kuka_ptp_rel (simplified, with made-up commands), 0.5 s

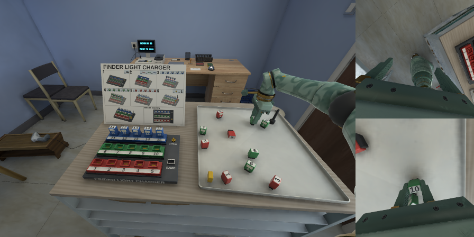R joints 99 62 -102 50 -110 95 -100, 529 -586 36, 1 1 -100, 86 -51 0, 29. L joints -10 108 37 119 153 -118 98, 380 377 231, 0 0 -100, 34 -94 0, 110. Torso joints 283. Base. Head -21 39. Camera 169 -31 470, 73 -28 -62, -36 -93 0

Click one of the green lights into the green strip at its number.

R: PTP_REL {A1 10.39, A2 3.61, A3 -0.58, A4 16.84, A5 -7.58, A6 10.31, A7 15.36}
R: GRIP(19.0)
L: PTP_REL {A1 -0.09, A2 0.07, A3 0.03, A4 -0.05, A5 -0.03, A6 0.08, A7 -0.06}
